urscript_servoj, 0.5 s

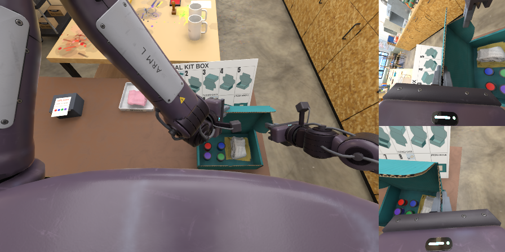R joints 74 100 -111 135 -16 -27 85, 403 -298 205, 62 16 -76, 24 -97 0, 2. L joints 128 -12 -136 126 -19 -51 -73, 416 -112 285, 66 -54 -52, -64 -4 -76, 3. Torso joints 829. Base. Camera 116 0 740, 45 2 -89, 5 -100 0
servoj([1.2963, 1.7463, -1.9407, 2.3640, -0.2828, -0.4647, 1.4880]) # right
rq_move(249) # right
servoj([2.2416, -0.2041, -2.3803, 2.1904, -0.3360, -0.8988, -1.2719]) # left
rq_move(249) # left
set_torso([0.829])
set_base([0.000, 0.000, 0.0000])

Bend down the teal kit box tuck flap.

servoj([1.2995, 1.7697, -1.8382, 2.1937, -0.4273, -0.0320, 1.2004]) # right
rq_move(255) # right
servoj([2.2413, -0.2027, -2.3810, 2.1923, -0.3371, -0.8980, -1.2711]) # left
rq_move(255) # left
set_base([0.000, 0.000, -0.0002])
